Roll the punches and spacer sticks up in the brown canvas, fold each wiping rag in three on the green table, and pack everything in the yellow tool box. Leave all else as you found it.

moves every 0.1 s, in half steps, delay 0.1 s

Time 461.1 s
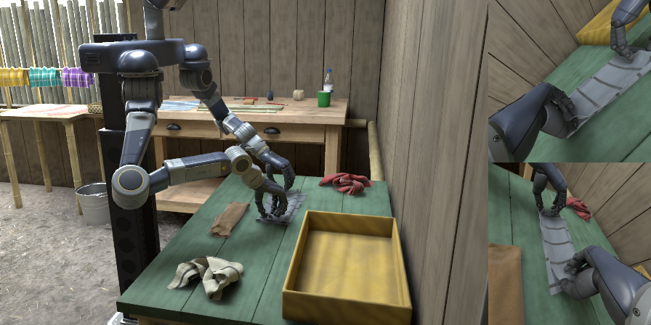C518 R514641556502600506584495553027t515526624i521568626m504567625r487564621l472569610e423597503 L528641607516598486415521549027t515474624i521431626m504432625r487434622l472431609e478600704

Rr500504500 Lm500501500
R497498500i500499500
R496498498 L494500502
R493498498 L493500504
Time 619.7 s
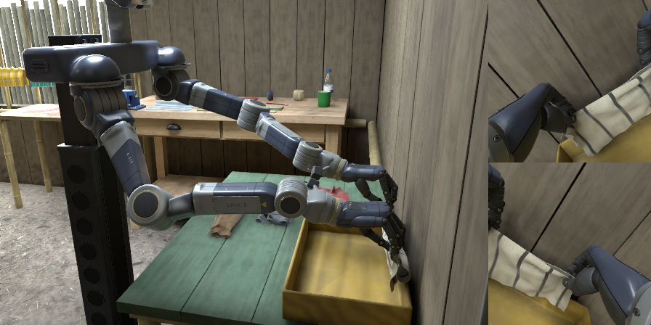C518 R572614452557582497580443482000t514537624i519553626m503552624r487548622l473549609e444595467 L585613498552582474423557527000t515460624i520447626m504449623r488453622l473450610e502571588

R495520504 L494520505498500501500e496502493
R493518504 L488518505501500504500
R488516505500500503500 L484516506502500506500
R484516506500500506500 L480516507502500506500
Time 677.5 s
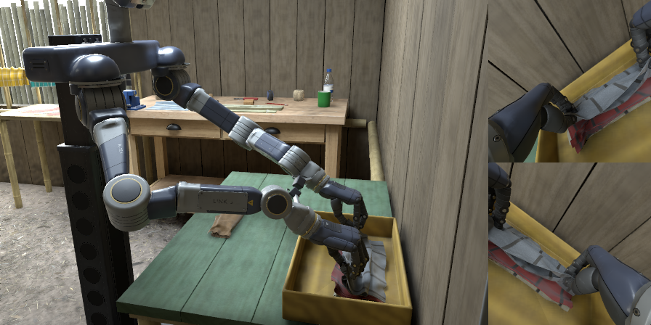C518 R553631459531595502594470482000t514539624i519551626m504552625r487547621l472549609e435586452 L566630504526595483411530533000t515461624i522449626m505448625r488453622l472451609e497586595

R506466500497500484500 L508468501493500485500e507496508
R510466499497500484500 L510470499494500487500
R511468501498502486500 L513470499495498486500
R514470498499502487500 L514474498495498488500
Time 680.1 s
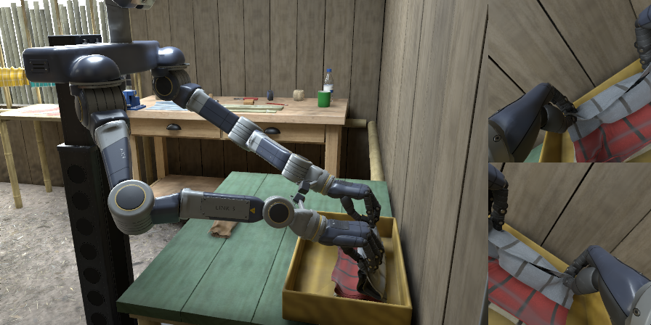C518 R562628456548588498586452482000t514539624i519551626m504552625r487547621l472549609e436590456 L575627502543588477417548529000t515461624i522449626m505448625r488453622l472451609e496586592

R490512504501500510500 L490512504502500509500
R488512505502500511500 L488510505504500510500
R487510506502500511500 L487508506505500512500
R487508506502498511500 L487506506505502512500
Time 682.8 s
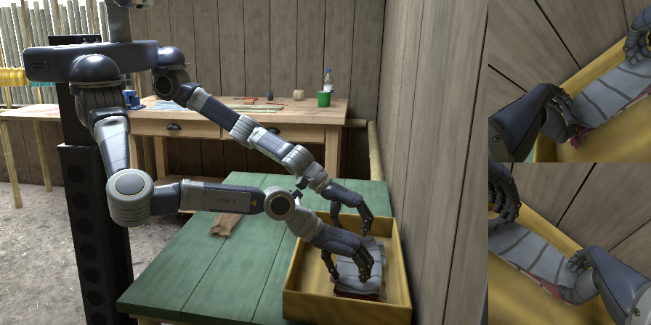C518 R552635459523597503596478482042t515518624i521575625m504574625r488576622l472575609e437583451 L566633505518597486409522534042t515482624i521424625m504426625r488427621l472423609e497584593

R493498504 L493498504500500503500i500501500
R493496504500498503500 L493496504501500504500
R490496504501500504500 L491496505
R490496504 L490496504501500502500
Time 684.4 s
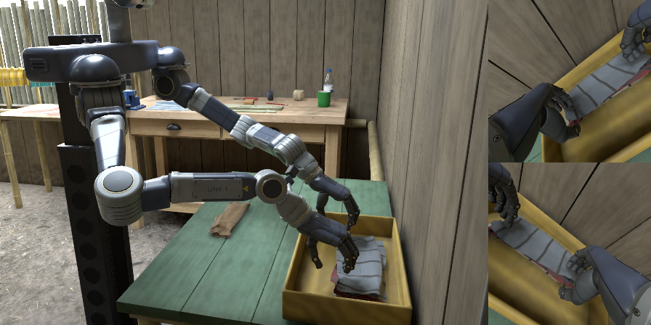C518 R543629461513599505598488483043t515518624i521576625m504575625r488576622l472577609e433580448 L556628507509599489407512535042t515482624i521425625m504425625r487424622l472422609e498585597

R489450509502500506500e509468486 L488454511502502506500
R491446514501500507500 L491448514502502506500
R492448512500500506500 L493450517502500506500
R494458511501500504500 L495456515502500506500e514476504
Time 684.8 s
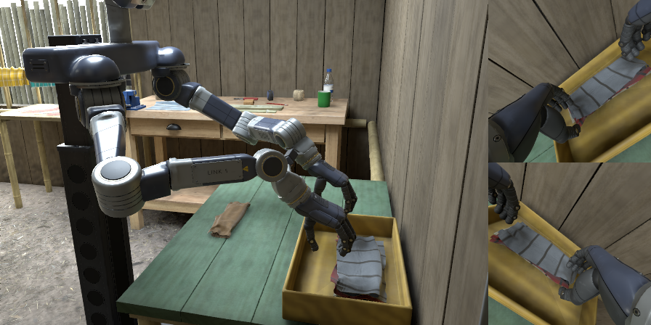C518 R541617464508600506598493483043t515518624i521576625m504575625r488576622l472577609e434573445 L554617510504599491407507536042t515482624i521425625m504425625r487424622l472422609e500582598

R495474507 L495472510
R498486504 L497486503
L497496503
hold
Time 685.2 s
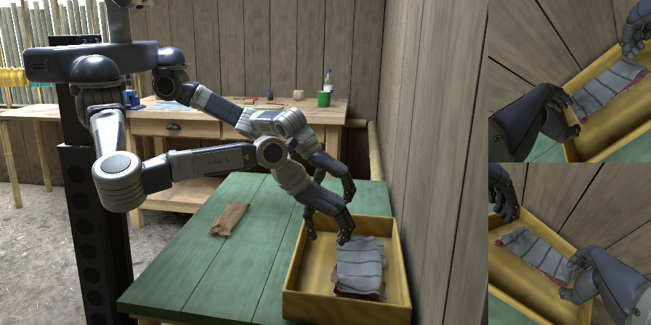C518 R540613464507600506598494483043t515518624i521576625m504575625r488576622l472577609e435571444 L553613511502600492407505537042t515482624i521425625m504425625r487424622l472422609e502579599

hold
R495498507t500503500i500497500m500497500r500497500l500497500 L497498505t500497500i500503500m500503500r500503500l500503500
R492500512498500501500t500507499i500498500m500499500 L492500512t500495500m500501500
R478500527t500503500i500498500m500498500 L480500528501500502500t500497500m500502500l500502500
R464500547500498503500t500506499i500498500m500499500 L466502546t500493499i500504499m500502500
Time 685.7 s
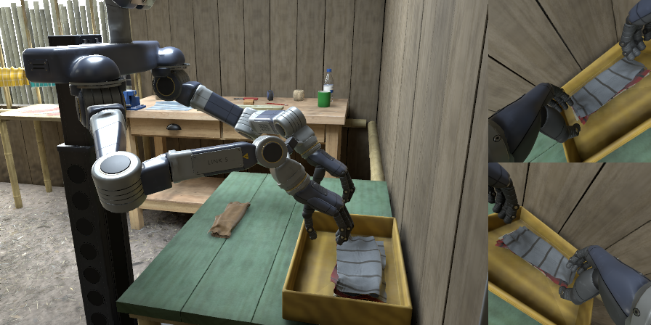C518 R540614465506600506598495483038t515520624i521574625m504573625r488574622l472575609e435571444 L552614512502600492407505536038t515480624i521427625m504426625r487426622l472425609e502580600

R452502563t501512498i500494499m500496499e485506498 L453502562500500503500t500501500i500501500m500499500
R445502571501500504500t500501500i500499500m500499500e489506499 L445502571501500504500i500499500m500501500
R442502574t500495501e490510501 L442502574t500503501
R444504573501500504500e494512502 L442504574501500504500m500501500
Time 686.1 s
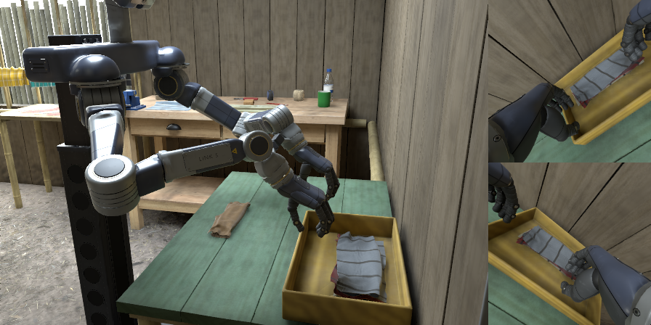C518 R530614477505600506599497483026t516530623i521570624m504571625r488573622l472575609e431573444 L543614524501600492407504536035t515478624i521429625m504427625r487427622l472425609e499586611

R443506571501500504500e497514505 L444506573502500506500
R443508571501500504500e501514507 L444508573
R443512571501500504500 L444514573503500503500
R444518573501502504500 L443520571501500504500e451532556
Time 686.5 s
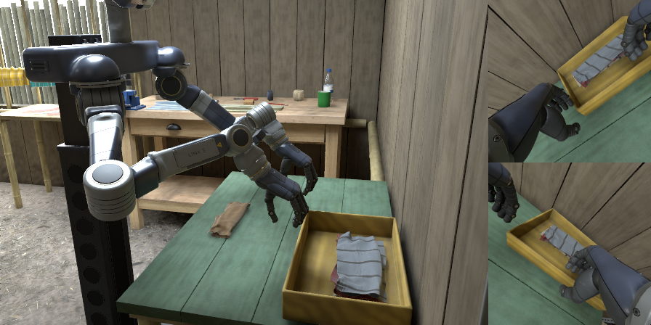C518 R518616493502600507599499483035t515522624i521572625m504572625r488573622l472575609e429576444 L531615539499600493407501536036t515479625i521428625m504428625r487427622l472425609e492594625

R444522570 L444522570501498504500
R446524569500502503500 L444524570501498504500
R444524570501502504500 L444526570501498504500
R443524568501502504500e518526524 L446526569503498503500e420528548
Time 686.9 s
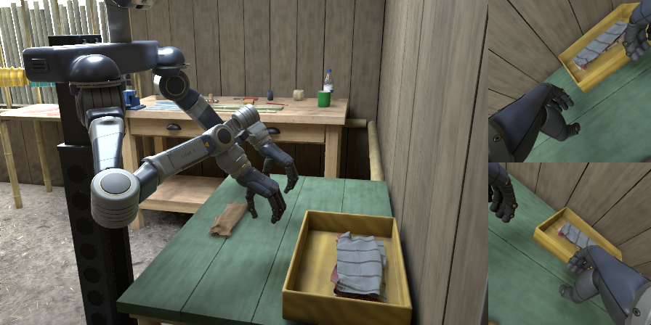C518 R505621510500600508598502481035t515522624i521572625m504572625r488573622l472575609e432584450 L518621556496600493406499535036t515479625i521428625m504428625r487427622l472425609e473604639

R443526568501502504500e520526525 L444526567503498503500e417518548
R444526567e521528530 L444526567501496504500e411510551
R448526562501502502500e518530532 L449526563
R452526552501502502500e513528531 L452528555503498503500
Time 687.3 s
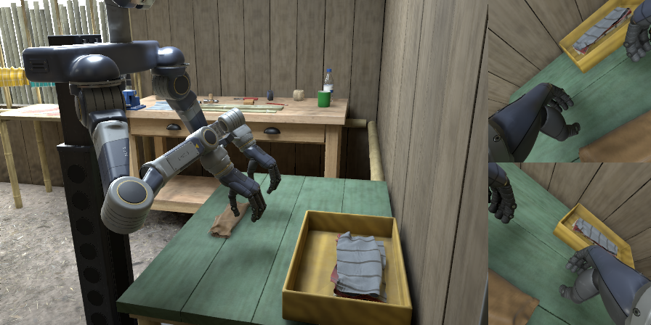C518 R494626523498600508598504480035t515522624i521572625m504572625r488573622l472575609e435589454 L507626569494600493406497533036t515479625i521428625m504428625r487427622l472425609e459607648

R459530538e504524526 L459530541
R466530527e498518515 L466530527
R472528519 L470528518
R476524513 L478524514e486472533
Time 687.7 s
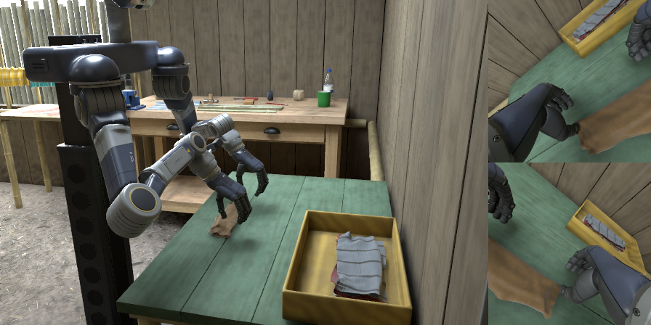C518 R485633532497600509598505479035t515522624i521572625m504572625r488573622l472575609e435595460 L498633579493600494405495532036t515479625i521428625m504428625r487427622l472425609e444602660

R485516507 L487516509e502474527
R493506504 L493508504e513482518
L496502501
hold
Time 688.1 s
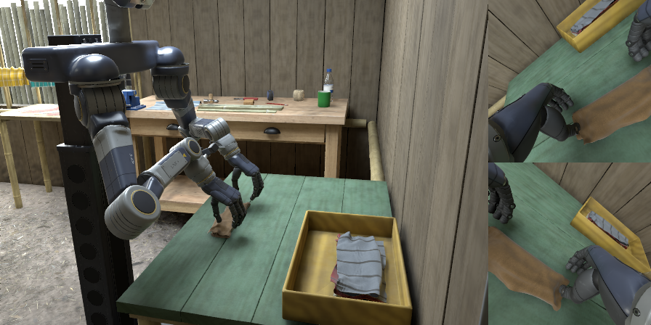C518 R482636534497600509598505479035t515522624i521572625m504572625r488573622l472575609e435595460 L496636581493600495405495532036t515479625i521428625m504428625r487427622l472425609e445598664

hold
hold
hold
R497500497 L499500498
R499502496 L499500496
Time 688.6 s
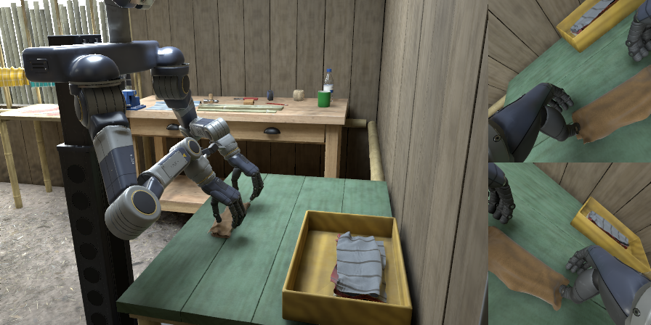C518 R482636534497600509598505479035t515522624i521572625m504572625r488573622l472575609e435595460 L495636581493600495405495532036t515479625i521428625m504428625r487427622l472425609e446597665

hold
hold
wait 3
R497500500 L498502501
R497504500 L498506501
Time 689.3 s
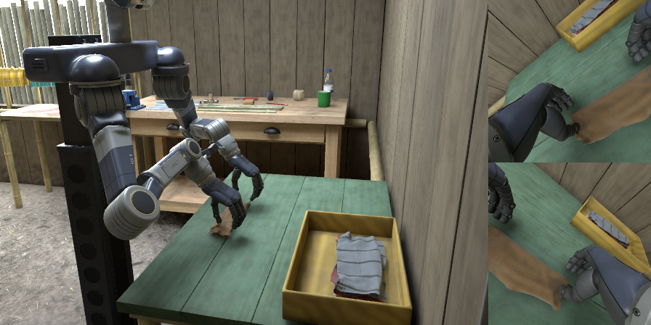C518 R482636533497600509598505479035t515522624i521572625m504572625r488573622l472575609e434595460 L496636580493600495405495532036t515479625i521428625m504428625r487427622l472425609e446598664

R496508498 L497508500
R496510498 L499508498
R494510500 L500510500
R494510500 L500510500
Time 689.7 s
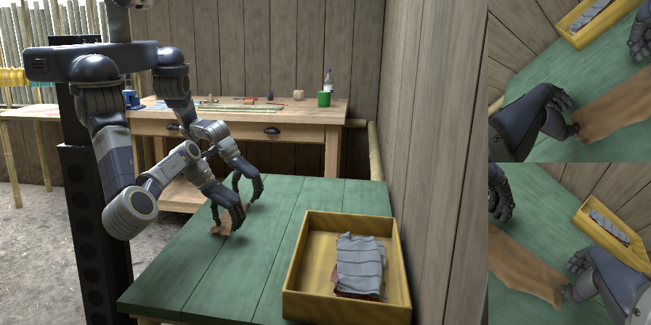C518 R482638533497600509598505479035t515522624i521572625m504572625r488573622l472575609e434595459 L496638580493600495405495532036t515479625i521428625m504428625r487427622l472425609e446598664

R496510498 L498510501
R497510500 L497510500e508492506
R497510500 L497510500e515488508
R498510501 L499510498e515488508
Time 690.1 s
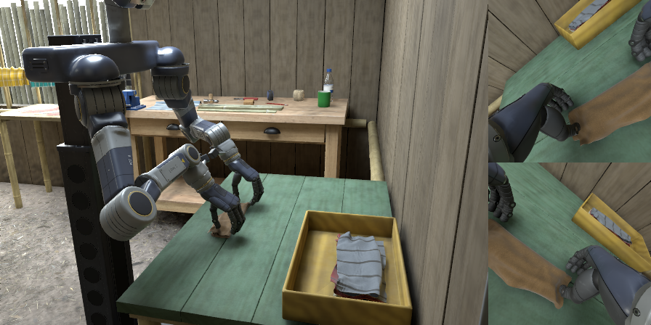C518 R481640533497600509598505479035t515522624i521572625m504572625r488573622l472575609e433595459 L496640580493600495405495532036t515479625i521428625m504428625r487427622l472425609e446597665

R500512500 L499510498e511492506
R497512500 L498512501e505494503
R497510500 L498510501
R497508500 L498508501
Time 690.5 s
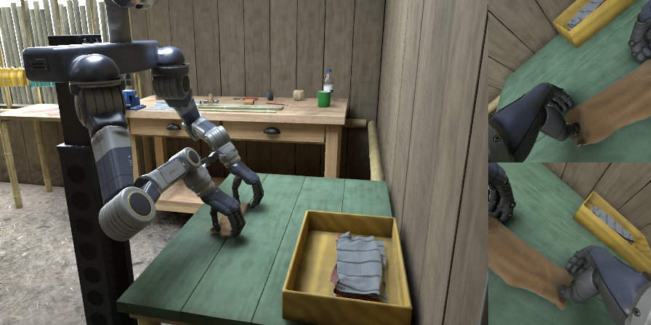C518 R481643533497600509598505479035t515522624i521572625m504572625r488573622l472575609e432595459 L496643580493600495405495532036t515479625i521428625m504428625r487427622l472425609e448595666

R499506498 L497506500
hold
L499500498
hold
Rm499501500
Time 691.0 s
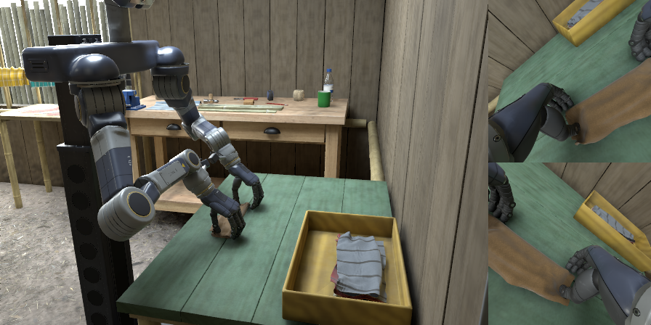C518 R481644533497600509598505479035t515522624i521572625m504572625r488573622l472575609e432595459 L496644580493600495405495532036t515479625i521428625m504428625r487427622l472425609e448595666

R498500501
Lm500499501
Rm500501501
hold
Rt500504500i500497501m500497501r500496500l500495500 Lt500495500i500504500m500504500r500505500l500504500
R497502500t500505500i500496500m500495500r500495500 Lt500494500m500505500l500505500
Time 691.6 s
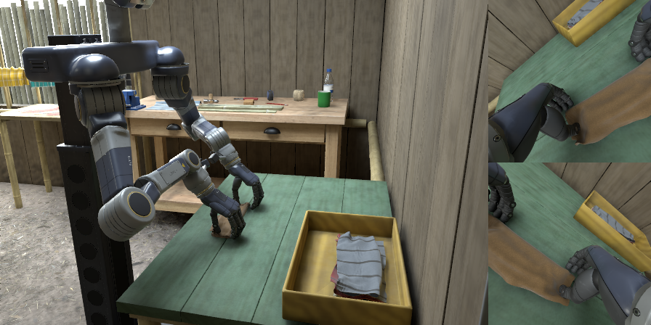C518 R481644533497600509598505479035t515522624i521572625m504572625r488573622l472575609e432596459 L496644580493600495405495532036t515479625i521428625m504428625r487427622l472425609e448595666

Rt500505500i500495500m500495500r500495500l500495500 L498502501i500504500m500505500r500506500l500505500
Rt500505500i500494500m500494500r500495500l500495500 Lt500495500i500504500m500505500r500506500l500505500
Rt500504500m500495500r500495500l500495500 Lt500495500i500504500m500505500r500506500l500505500
Rt500504500i500495500m500495500r500495500l500495500 Lt500495500i500505500m500505500r500506500l500505500
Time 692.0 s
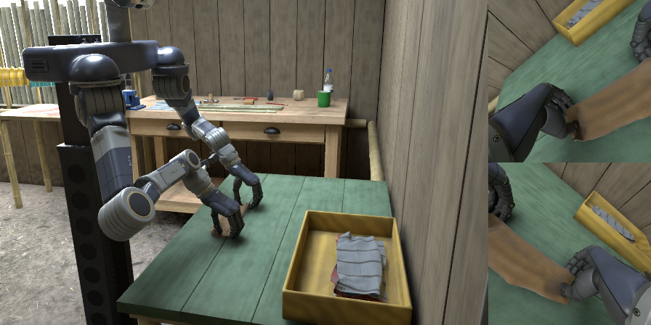C518 R481644533497600509598504479023t515528624i521566626m504566625r488567622l472567609e432595459 L496644580493600495405495532024t515472625i521433625m504434625r487435622l472432609e448595666

Rt500504500i500494500m500495500r500495500l501495500 Lt500495500i500505500m500505500r500506500l500505500
Rt499504500i500494500m500495500r500495500l501495500 Lt499494499i500505500m500505500r500506500l500505500
Rt499505500i500494500m500495500r500495500l500495500 Lt499494499i500505500m500505500r500506500l500505500
Rt499505500i500494500m500495500r500495500l500495500 Lt499494499i500505500m500505500r500506500l501505500
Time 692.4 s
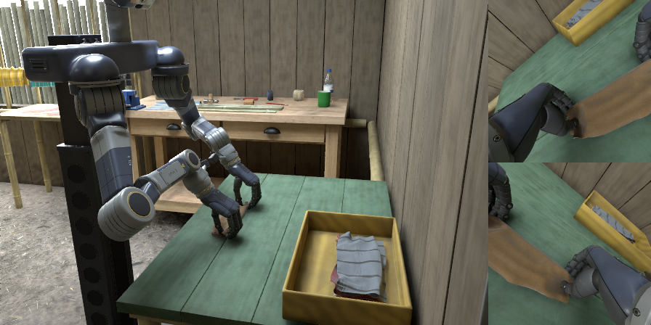C518 R481644533497600509598505479014t516531625i521560626m504560625r488561622l473562609e432595459 L496644580493600495405495532014t516469625i521438625m504440625r487442622l472437609e448595666

Rt500506500i500494500m500495500r500495500l500495500 Li500505500m500505500r500506500l501505500
Rt500507499i500493499m500495500r500495500l500495500 Lt500495500i500505500m500505500r500506500l500505500
Rt500508499i500493499m500495500r500495500l500495500 Li500505500m500505500r500506499l500505500
Rt500508499i500493498m500495500r500495500l500495500 Lt500495500i500506500m500505500l500505500
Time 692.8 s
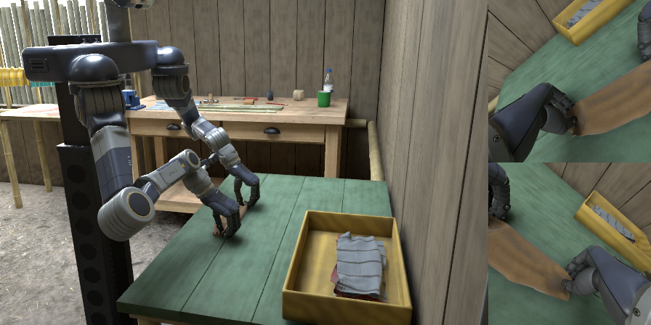C518 R481644533497600509598505479003t515536625i521553626m504554625r488554622l472555609e432596459 L496644580493600495405495532004t516464625i521444626m504446626r487450622l472444609e448595666

Rt499504499m501494499r500495500l500495500 Lt499493499i500506499m500506499l500505500
Rt500505499i499496499m501498500r500495500 Lt499497499i500507498m500506499r500501500l500504500
Rt501516495i499491497m501496498 Lt500486496i499508497m500504498
Rt502526489i498485494m500494496 Lt502475490i498512495m501506496
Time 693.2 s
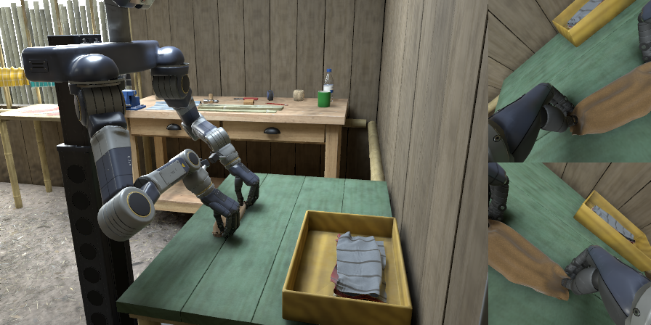C518 R481644533497600509598505479000t516536626i522552626m504551626r488549622l472550609e432595459 L496644580493600494405495532000t516464626i522449626m504450626r487453621l472450609e448595666

Rt503533485i498481492m500491495 Lt503467485i498516493m501508495
L497502500
L497502500500500500500
Li503519492
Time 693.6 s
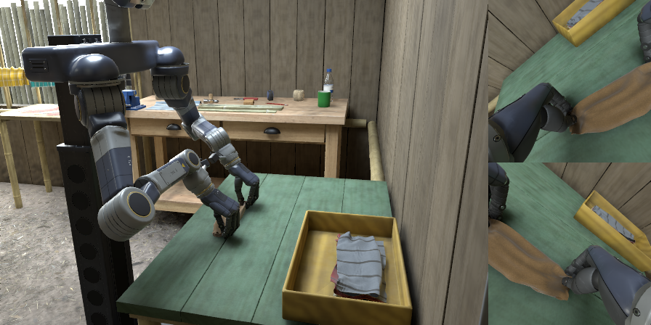C518 R481644533497600509598505479000t515538625i521552626m503550625r488547622l472549609e432596459 L496644580493600494405495532000t514462625i517447626m504451625r487453621l472451609e448595666

L497502503
R496502498
L496502501
R496502498 L496502501
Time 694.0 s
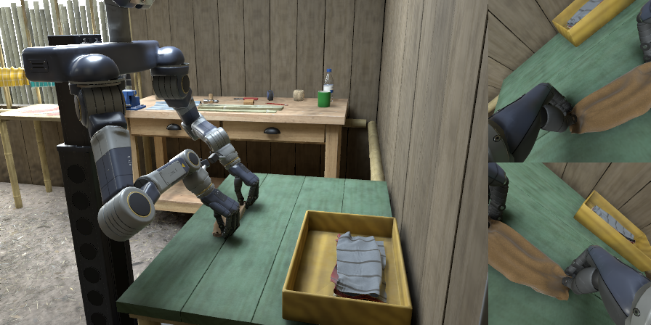C518 R481644533497600509598505479000t515538625i520552626m503550625r488547622l472549609e432596459 L495644580493600494405495532000t515461625i519447626m504451625r487453621l472451609e448595666

L496502501
R494502500 L496502501
L494502502
hold
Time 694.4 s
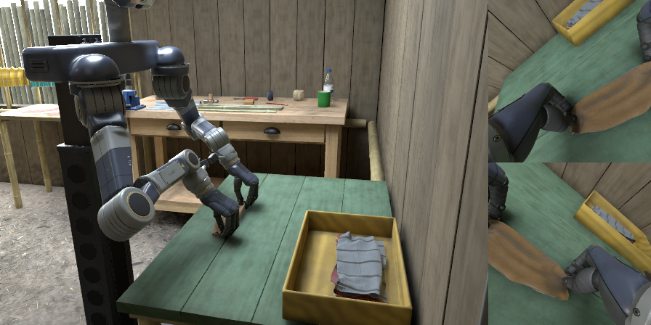C518 R481644533497600509598505479000t515538625i520552626m503550625r488547622l472549609e432596459 L495644580493600494405495532000t515461625i519447626m504451625r487453621l472451609e448595667

L496502501
hold
hold
R494502500
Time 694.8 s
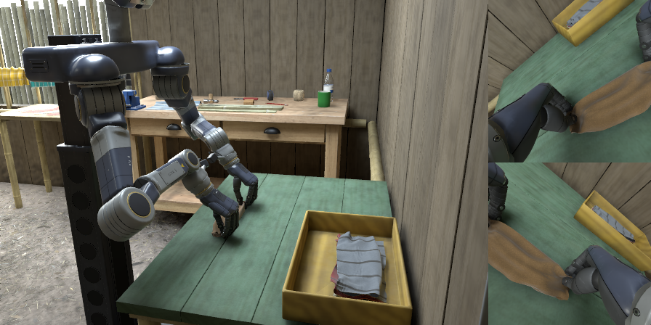C518 R481644533497600509598505479000t515538625i520552626m503550625r488547622l472549609e432596459 L495644580493600494405495532000t515461625i519447626m504451625r487453621l472451609e447594667

hold
hold
hold
hold
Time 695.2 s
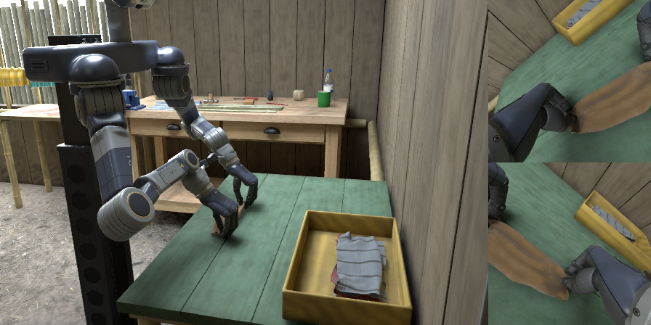C518 R480644533497600509598505479000t515539625i520552626m503550625r488547622l472549609e431596459 L494644580493600494405495532000t515461625i519447626m504451625r487453621l472451609e447594667

L497500503
R497500500
R497496500 L496496501
R497492500 L496492501
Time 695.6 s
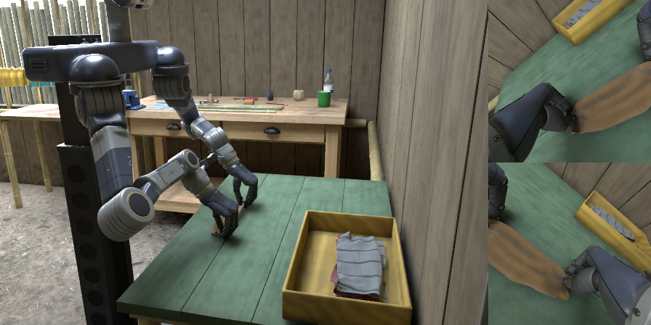C518 R480644533497600509598505479000t515539625i520552626m503550625r488547622l472549609e431596459 L494644580493600494405495532000t515461625i519447626m504451625r487453621l472451609e447594667

R497488500 L496486501
R494484500 L496484501
R494482500 L496482501
R497482500 L496482501
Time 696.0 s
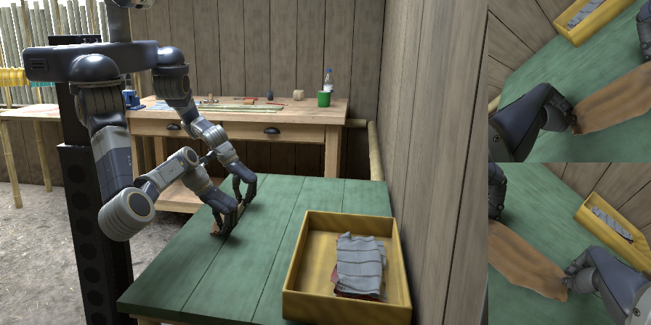C518 R480642533497600509598505479000t515539625i520552626m503549625r488547622l472549609e432596459 L494642581493600495405495532000t515461625i519447626m504451625r487453621l472451609e447594667

R498480501 L496480501499500498500
R497478500499502498500 L494478500
R496476501e511498501 L494476500500500497500
R496476501500500497500 L496476501499500496500
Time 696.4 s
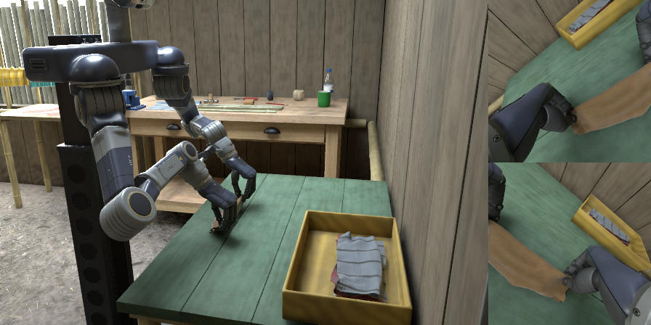C518 R479637533498600509598504479000t515539625i520552626m503549625r488547622l472549609e433596460 L493637581493600494405496532000t515461625i519447626m504451625r487453621l472451609e448593668

R497476500499500496500 L496476501
R496476498 L496476501
R496476501500500497500 L496476501500500497500
R497478500500500497500 L496478501499500496500
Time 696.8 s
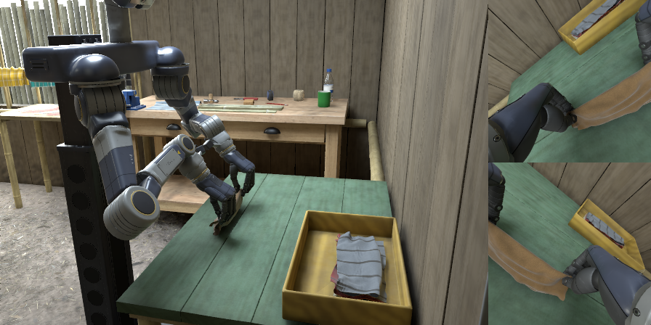C518 R479632534500600508598502478000t515539625i520552626m503549625r488547622l472549609e434595460 L493633581495600493405498532000t515461625i519447626m504451625r487453621l472451609e447593668

R497480500 L496480501
R497484500499500498500 L496482501
R497488500 L496488501
L497494500499500498500
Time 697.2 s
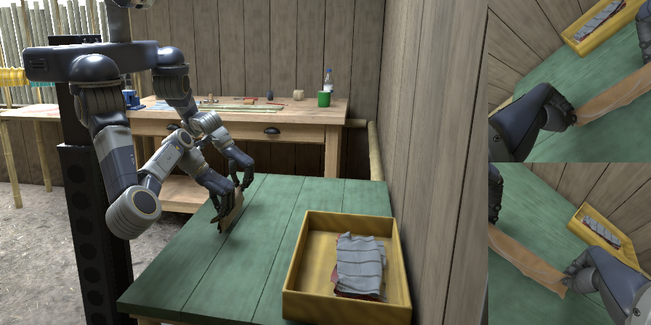C518 R479628534501600508598501479000t515539625i520552626m503549625r488547622l472549609e435596461 L492628581497600493405499532000t515461625i519447626m504451625r487453621l472451609e448593668

hold
R497498500i499481491
hold
hold
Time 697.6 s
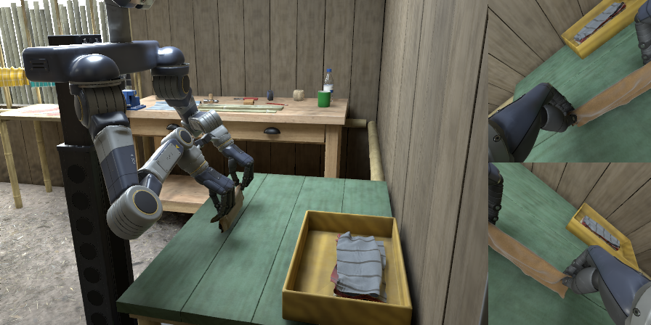C518 R479628534501600508598501479000t515539625i520552626m503549625r488547622l472549609e435595461 L492628581498600492405500532000t515461625i519447626m504451625r487453621l472451609e447593669

hold
Ri499479491
hold
hold
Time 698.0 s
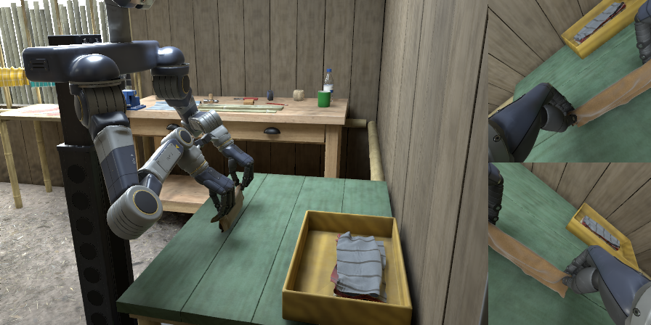C518 R479628534501600508598501479000t515540625i520553626m503549625r488547622l472549609e435596461 L492628581498600492405500532000t515461625i519447626m504451625r487453621l472451609e447593669

hold
hold
hold
hold
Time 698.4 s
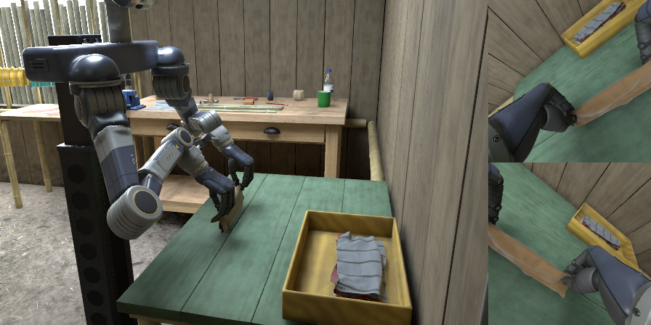C518 R479628534501600508598501479000t515540625i521553626m503549625r488547622l472549609e435596461 L492628581497600492405500532000t515461625i519447626m504451625r487453621l472451609e447593669

hold
hold
hold
hold
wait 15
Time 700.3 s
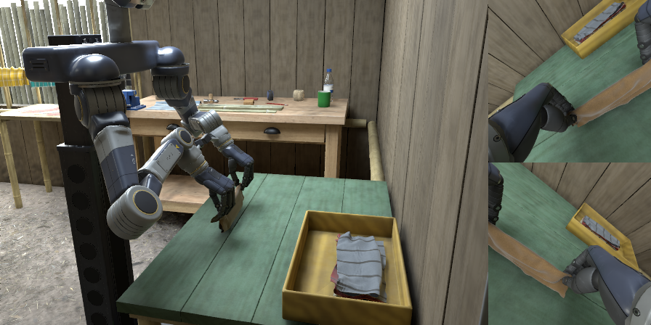C518 R479628534501600508598501479000t515540625i521553626m503549625r488547622l472549609e435596461 L492628581497600492405500532000t515461625i519447626m504451625r487453621l472451609e447593669

hold
hold
hold
hold
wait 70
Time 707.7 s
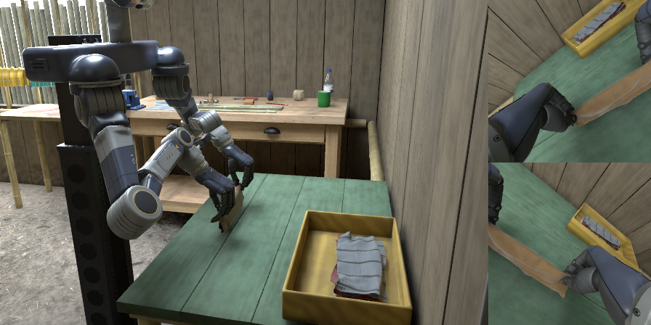C518 R479628534501600508598501479000t515540625i521553626m503549625r488547622l472549609e435596461 L492628581497600492405500532000t515461625i519447626m504451625r487453621l472451609e447593669

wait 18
R499496498 L499496498
R500494497 L500494497
R503486492 L503486492
R508478485 L509476486
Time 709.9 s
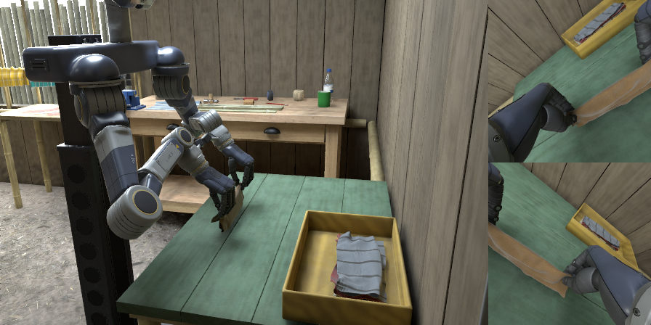C518 R479627533501600508598501479000t515540625i521553626m503549625r488547622l472549609e435595461 L492627581497600492405500532000t515461625i519447626m504451625r487453621l472451609e448593668

R513470481 L513470481
R514464477 L516466478
R516462476e502482485 L517464477
R517464474e503480482 L517464474
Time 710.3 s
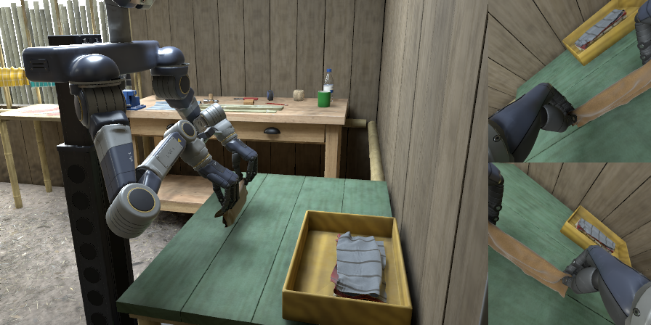C518 R482621529501600508598501478000t515540625i521553626m503549625r488547622l472549609e435594459 L496621576497600492405500532000t515461625i519447626m504451625r487453621l472451609e454598662

R521468469 L521468469
R524474461 L524474463
R529480454 L527478455
R530484450 L529482451
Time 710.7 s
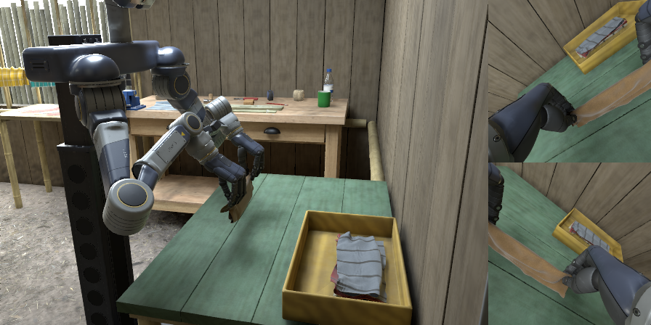C518 R488615522501600508598501479000t515540625i521553626m503549625r488547622l472549609e434590455 L501615569497600492405500532000t515461625i519447626m504451625r487453621l472451609e465602651

R531484447 L531484447
R531484447e472478474 L532486445
R531486447500500497500e473478478 L532486448
R533486447e477482480 L532486448
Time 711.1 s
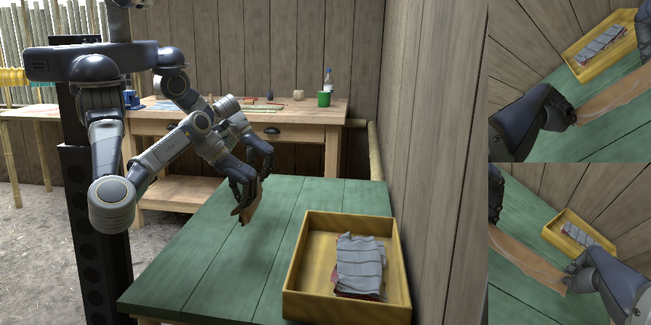C518 R496612508501600508598500479000t515540625i521553626m503549625r488547622l472549609e426584448 L509612556497600493405500532000t515461625i519447626m504451625r487453621l472451609e481600636

R533484447e481482485 L532484448
R532484448 L532484448
R531486447 L533486447
R532488448 L535488449
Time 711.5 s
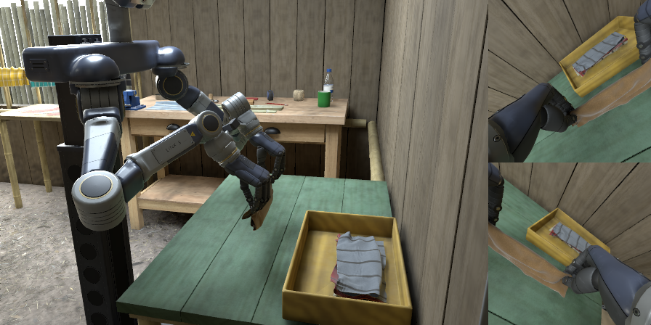C518 R502609498502600508598500479000t515540625i521553626m503549625r488547622l472549609e423582446 L515609545497600493405500532000t515461625i519447626m504451625r487453621l472451609e488596629

R535490449 L535490451
R536494450 L537494452
R536496450e503484492 L537498452e525474462
R539496450 L539498453
